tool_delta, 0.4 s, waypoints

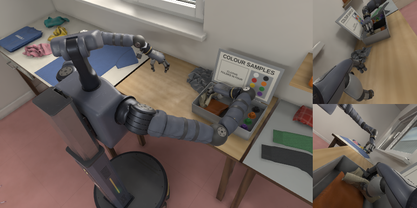R 209 944 862, -38 87 32, -67 -49 56, 0, tips 16 42 123, 23 56 125, 6 56 124, -11 43 56, -22 42 51. L -78 885 1068, 0 100 0, -99 0 16, 60, tips 15 -9 125, 23 -84 125, 6 -84 125, -10 -40 66, -22 -39 60. Base. Camera 1006, -8 75 66, 99 11 0

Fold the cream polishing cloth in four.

R500484499500500500500t501515494i499492497m500494496r500500500l500500500 L500500500500500500501t500499500i500500500m500501500r499500500l501500499 B500500500
